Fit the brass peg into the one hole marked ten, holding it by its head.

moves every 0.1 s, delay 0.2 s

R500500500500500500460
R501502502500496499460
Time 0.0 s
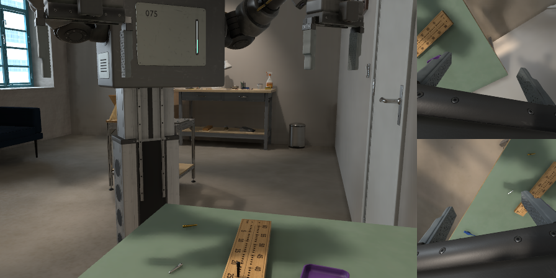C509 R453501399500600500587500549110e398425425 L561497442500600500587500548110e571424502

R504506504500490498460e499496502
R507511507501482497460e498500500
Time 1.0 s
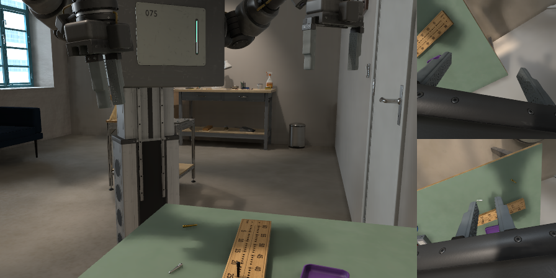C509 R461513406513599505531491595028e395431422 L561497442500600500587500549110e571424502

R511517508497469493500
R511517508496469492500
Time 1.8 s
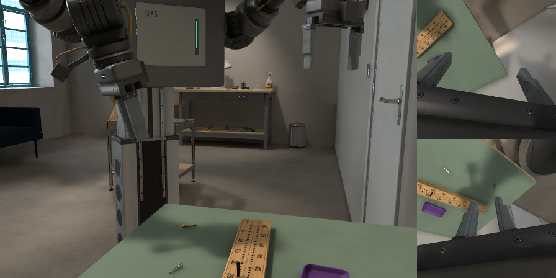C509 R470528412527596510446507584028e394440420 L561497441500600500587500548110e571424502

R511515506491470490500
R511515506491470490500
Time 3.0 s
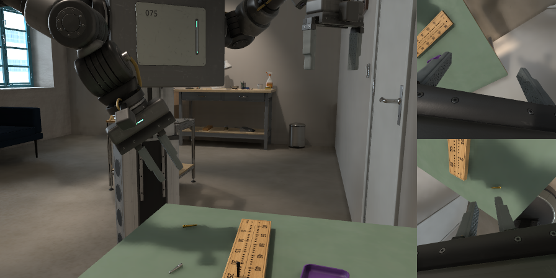C509 R483545419548586518421551468028e396453417 L561497442500600500587500549110e571424502

R507511506485474488500e495520500
R505511506484474488500e492521500
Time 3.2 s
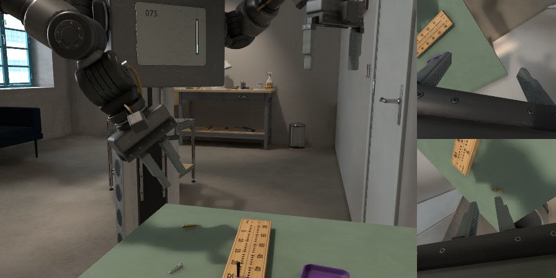C509 R485548421551584519433553448028e396455417 L561497442500600500587500549110e571424502

R505512506484475488500e496517500
R505511506484475488500e499511500 Le500499500
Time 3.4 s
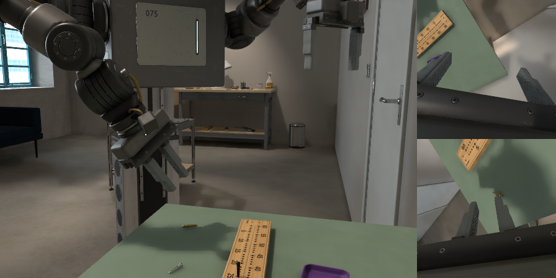C509 R486550422555581520448552432028e395459417 L561497442500600500587500549110e571424502

R504511506483475488500e499512500
R503511505483476487500e495518501
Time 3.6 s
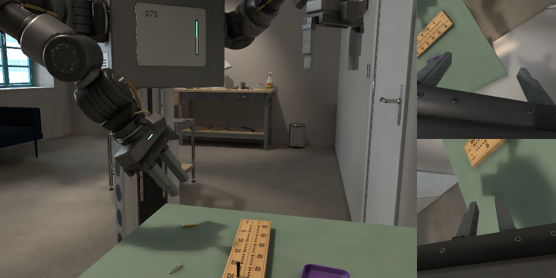C509 R487553423558579521466547418028e394462417 L561497441500600500587500549110e571424502

R502512505482476487500e493518502
R502511505482477487500
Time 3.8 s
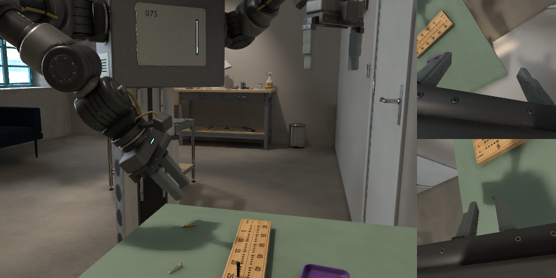C509 R488555424561576522485538409028e394465417 L561497442500600500587500549110e571424502

R502511505481477487500
R502512504483480488500
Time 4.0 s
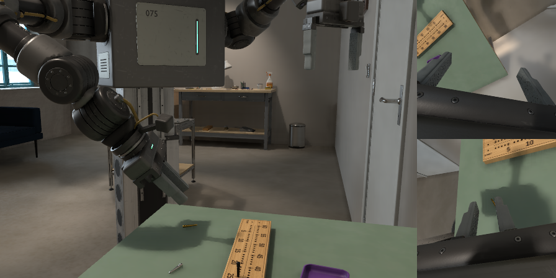C509 R488558425564574523504527404028e393468417 L561497442500600500587500549110e571424502

R502512504486483490500e495517503
R501514503491489494500
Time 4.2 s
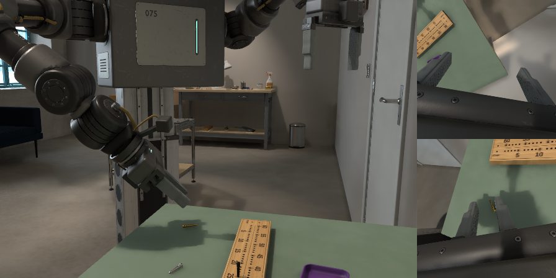C509 R489560426567571524521513403028e393471418 L561497441500600500587500548110e571424502

R500516502495495497500
R500513501
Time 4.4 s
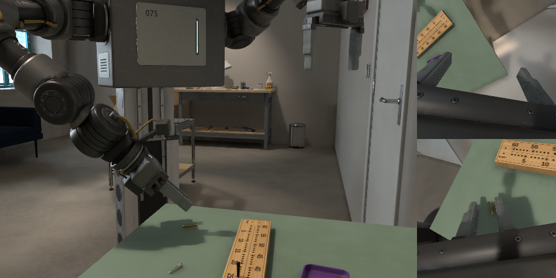C509 R489562427568569525532503405028e392474418 L561497442500600500587500549110e571424502

R500507501
hold
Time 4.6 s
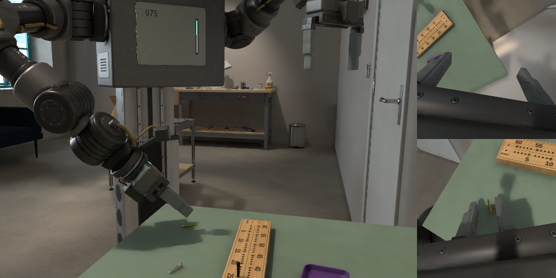C509 R489566427569568525534500406028e392477418 L561497442500600500587500549110e571424502

hold
R500500500500500500485
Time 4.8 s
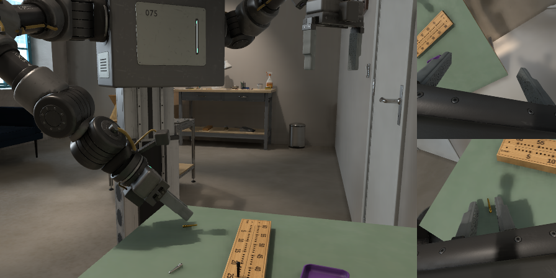C509 R489567427569568525534500406028e393478419 L561497442500600500587500549110e571424502

R500501500
R501503500
R501504500501499500500
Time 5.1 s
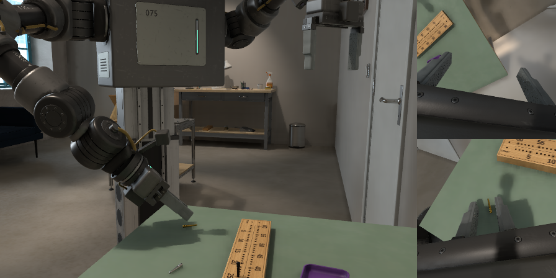C509 R489567427569568525534500406026e393478419 L561497442500600500587500549110e571424502

R502505500501498500500
R501505499500498500500
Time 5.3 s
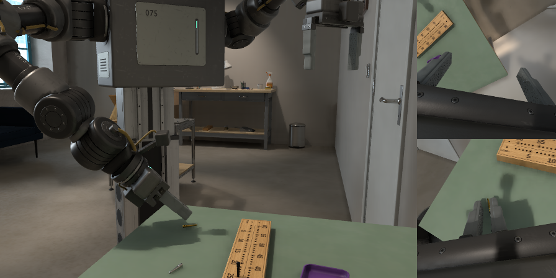C509 R489567427569568525534500406013e393479419 L561497442500600500587500549110e571424502

R501505500500498500500
R501505500500498500500
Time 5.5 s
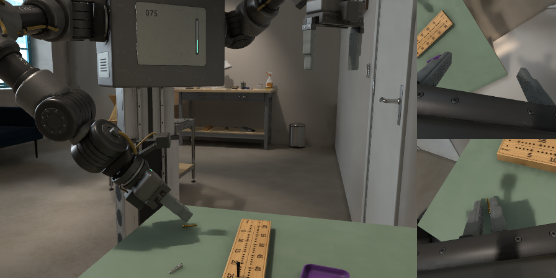C509 R490568427568568526535500406013e394479419 L561497442500600500587500549110e571424502

R501505500
R500504500
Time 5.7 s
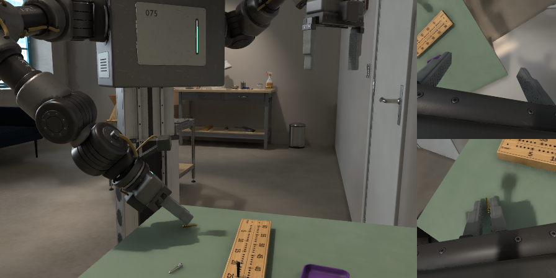C509 R490569427568568527537500407013e395480419 L561497442500600500587500549110e571424502

R500503501
R500503500
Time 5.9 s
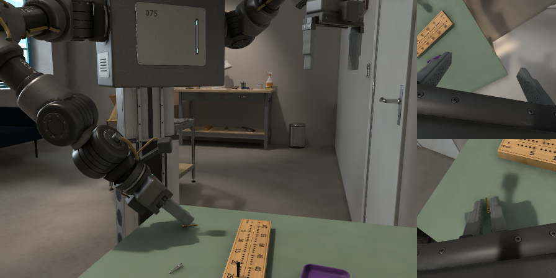C509 R490570427568568528538500407013e396481419 L561497442500600500587500549110e571424502

R500502500
R500502500
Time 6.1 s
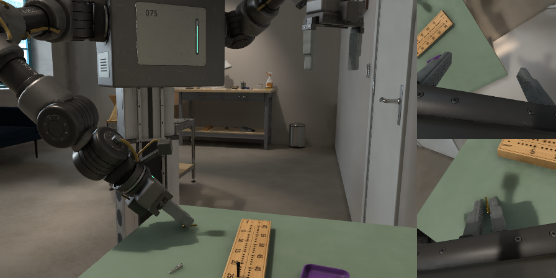C509 R490571427568568528538500407013e396481419 L561497442500600500587500549110e571424502

hold
R500501500
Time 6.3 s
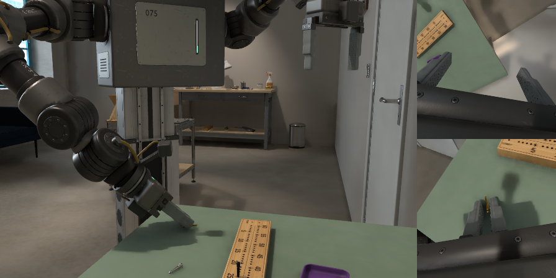C509 R490572427568568528538500407013e396482419 L561497442500600500587500549110e571424502

R500502500
R500503500
R500500500
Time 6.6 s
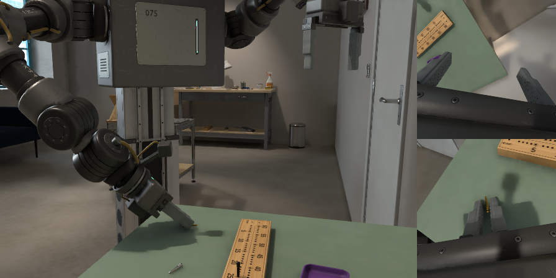C509 R490572427568568528538500407013e396482419 L561497442500600500587500549110e571424502

hold
hold
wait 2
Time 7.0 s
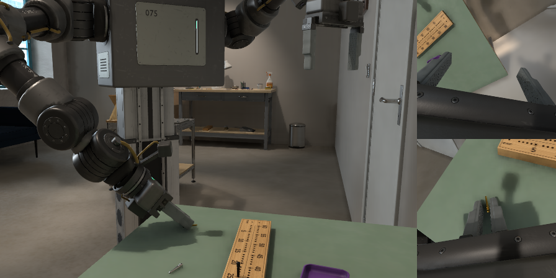C509 R490572427568568528538500407013e396482419 L561497442500600500587500549110e571424502

hold
hold
R499500500
hold
R499500500500500500487
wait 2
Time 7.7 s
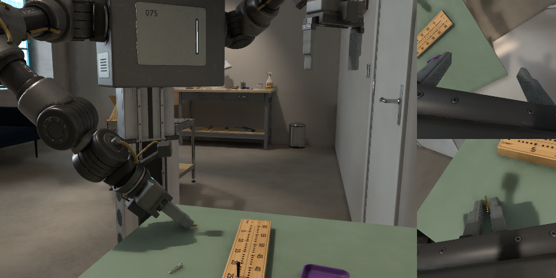C509 R490572427568568528538500407013e396482419 L561497442500600500587500549110e571424502

hold
hold
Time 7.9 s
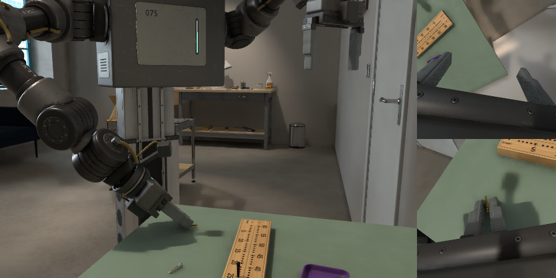C509 R490572427568568528538500407004e396482419 L561497442500600500587500549110e571424502

R500497500
R500493500
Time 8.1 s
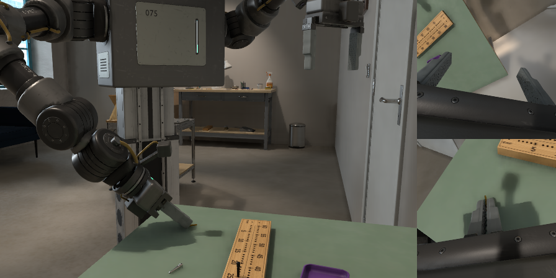C509 R490572427568568528538500407004e396482419 L561497442500600500587500549110e571424502

R501490500
R500491501
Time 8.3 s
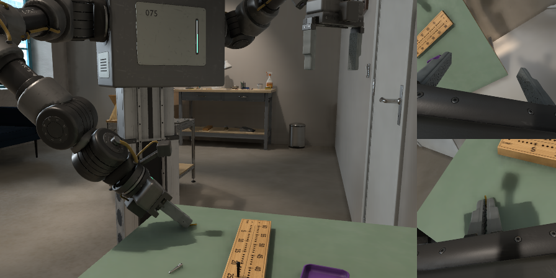C509 R490571427568568528538500407004e396481419 L561497442500600500587500549110e571424502

R500494501
hold
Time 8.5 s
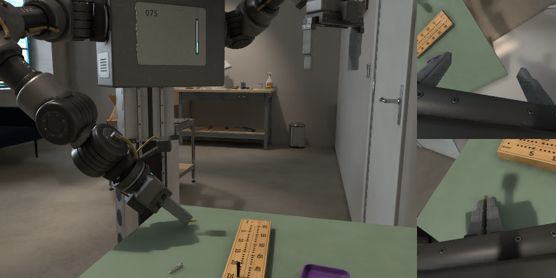C509 R490569427568568528538500407004e395480419 L561497442500600500587500548110e571424502

hold
hold
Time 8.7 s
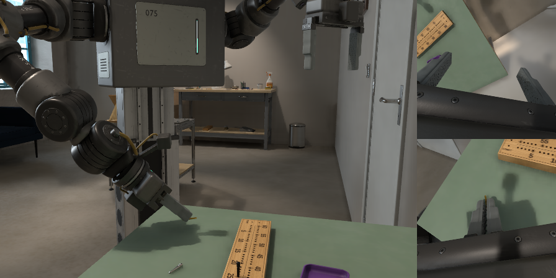C509 R490568427568568528538500407004e395479419 L561497442500600500587500549110e571424502

R501493500495498501500
R502486499490496501500
R505481497481494502500
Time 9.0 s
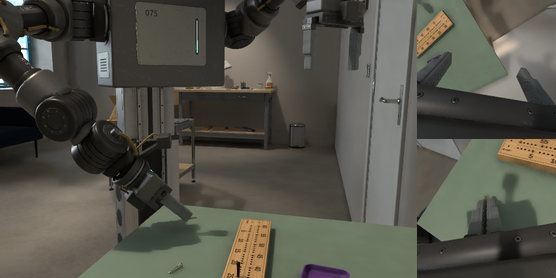C509 R490568427568568528538500407004e395479418 L561497442500600500587500549110e571424502

R508480496474491503500e509476496
R511481493470489505500e515478496
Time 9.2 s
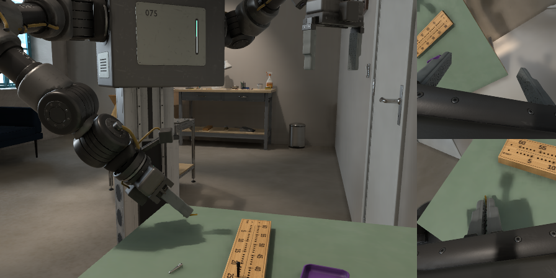C509 R490566427567570525540495409004e395476418 L561497441500600500587500549110e571424502

R513484490470489507500e523478496
R516487488471488509500e534476496
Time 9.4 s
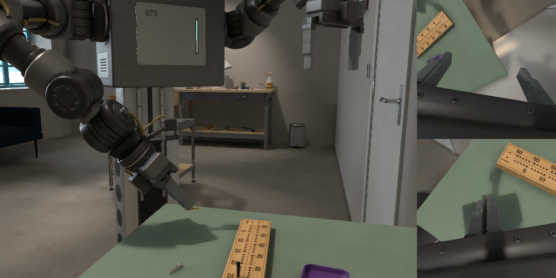C509 R491562426564575516546479413004e396471417 L561497442500600500587500549110e571424502

R518490486472487510500
R519493484472487512500
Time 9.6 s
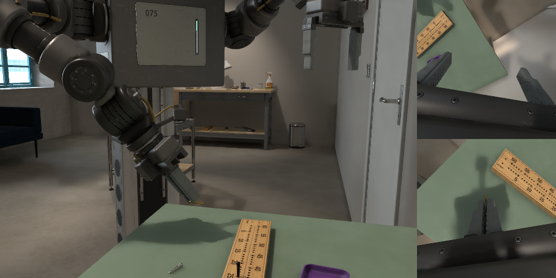C509 R494558424560580504553464423004e400467416 L561497442500600500587500549110e571424502

R520495484473487513500
R520497483474487515500
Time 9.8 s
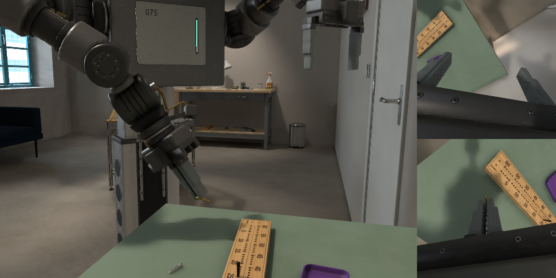C509 R497556421554584493563454437004e408462416 L561497441500600500587500549110e571423502

R520499482475487516500
R519501482475487518500e558494515
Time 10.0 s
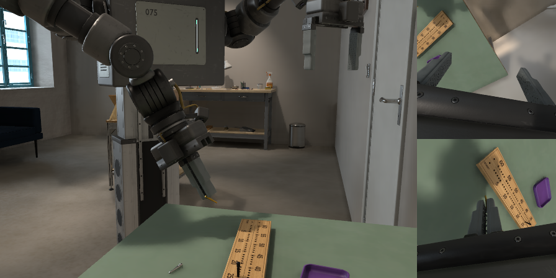C509 R501555418548586482572450453004e419458416 L561497442500600500587500549110e571423502

R518503483477487519500e554502517
R517506484478487520500e557503522
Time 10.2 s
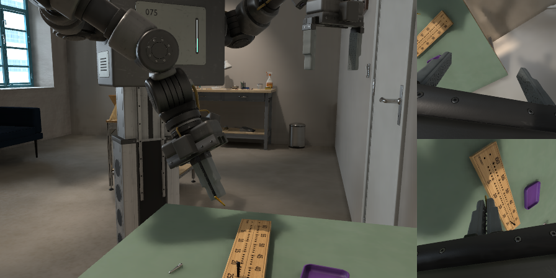C509 R505555414540587471582451469004e431455418 L561497442500600500587500549110e571423502

R515508485479487521500e557504526
R512509488481488522500
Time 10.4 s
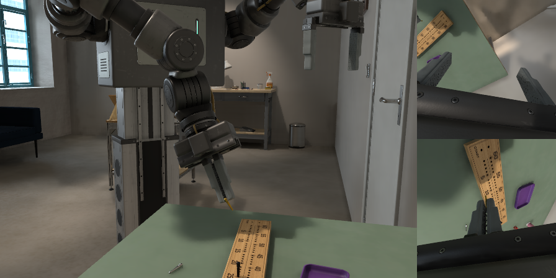C509 R509555410532586460590459485004e441455422 L561497442500600500587500548110e571424502

R509509491484490521500
R506509493487493517500
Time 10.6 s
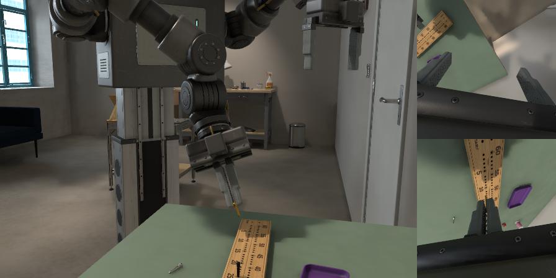C509 R512556408527584452595468496004e453456427 L561497441500600500587500548110e571424502

R504509495491495513500e524517517
R502510497495497507500e511517506
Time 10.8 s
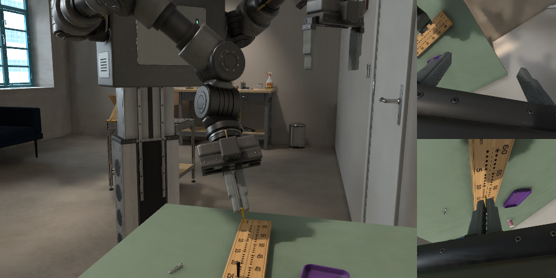C509 R515558405516580442599487509004e463458432 L561497442500600500587500549110e571424502

R501509498e501514500
R499506499500500500500e497509499
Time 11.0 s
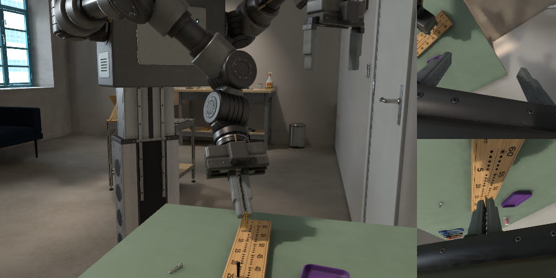C509 R516560404511577437599497514004e468461436 L561497442500600500587500549110e571423502

hold
hold
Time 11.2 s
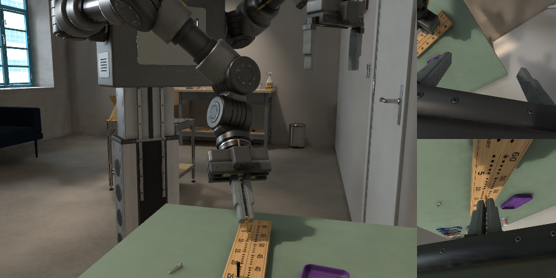C509 R516562403510576436599499515004e469464437 L561497442500600500587500549110e571424502

hold
hold
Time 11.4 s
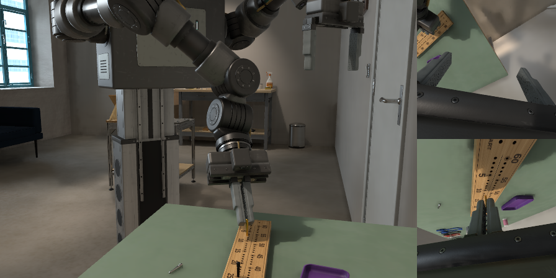C509 R516563403510576436599499515004e468465436 L561497442500600500587500548110e571424502

hold
hold
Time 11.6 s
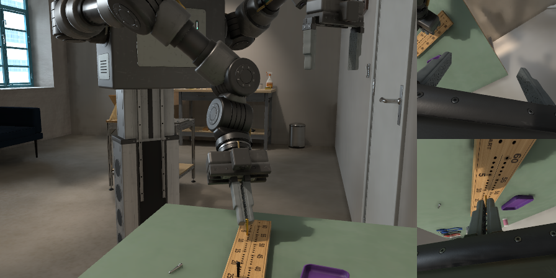C509 R516562403510576436599499515004e468465436 L561497442500600500587500549110e571424502

hold
R500501500
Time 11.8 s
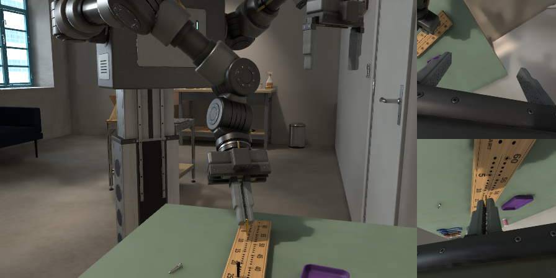C509 R516563403510576436599499515004e468465436 L561497442500600500587500549110e571424502

R501503500
R501504500
R500503500
